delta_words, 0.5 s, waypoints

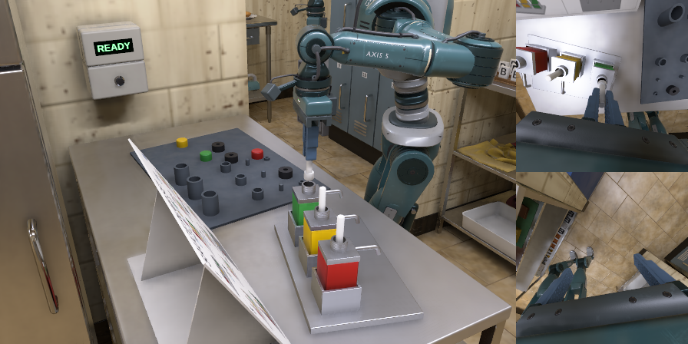R 208 387 1826, 0 100 0, 25 0 97, 110. L 93 380 840, -1 100 0, -15 0 99, 11. Base. Camera 1475, -1 45 89, 100 2 0

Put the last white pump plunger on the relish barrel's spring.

R right 0 L down 7 tipaway 0 close 2 B500500500
